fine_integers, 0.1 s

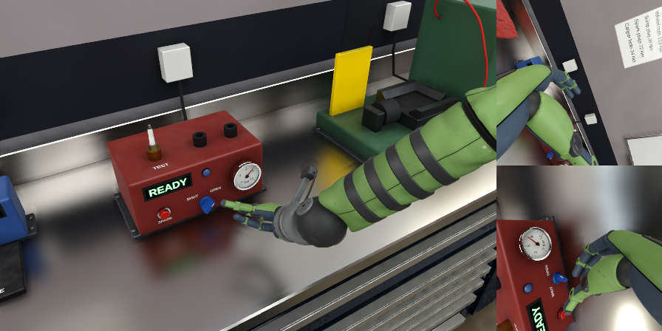R 706 0 112, 87 46 -18, 13 -55 -82, 41, tips 15 13 147, 23 69 143, 6 69 144. L 561 436 447, 50 -86 11, -85 -46 25, 118, tips 15 27 141, 23 -110 144, 6 -110 144. Camera 166 280 649, 70 -41 -58, -52 -85 -2
70562,-19,11166,-18509,4723,-11812,4065,1497,1316,14672,2293,6902,14327,606,6858,14375,56128,43580,44738,15185,-6321,14640,11810,1511,2746,14094,2316,-11018,14383,613,-11025,14371

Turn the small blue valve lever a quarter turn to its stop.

done
